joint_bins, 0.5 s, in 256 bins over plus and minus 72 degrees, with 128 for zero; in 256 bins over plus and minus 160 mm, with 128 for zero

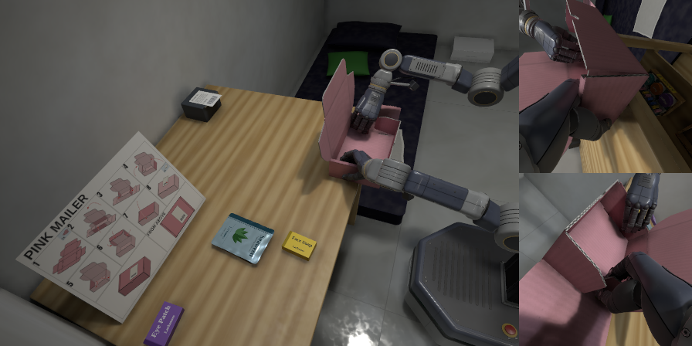R joints 19 36 -21 64 51 -84 -91, 560 -144 800, 24 3 -97, 4 100 4, 0, tips 20 43 122, 21 55 127, 5 52 125, -12 48 121, -27 47 109. L joints -3 19 0 82 38 -66 -106, 567 87 805, 64 3 -77, -2 100 2, 3, tips 11 -42 123, 16 -59 125, 3 -60 124, -12 -61 121, -28 -61 109. Torso joints 566. Base. Camera 474 750 1613, 34 -56 -76, -91 -38 -14

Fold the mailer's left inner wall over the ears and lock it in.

128 128 128 128 128 128 128 0 128 128 128 128 128 128 128 128 128 128 128 128 128 128 128 128 128 128 127 128 129 127 0 125 146 140 128 117 134 128 123 130 127 126 128 128 128 128 128 128 128 128
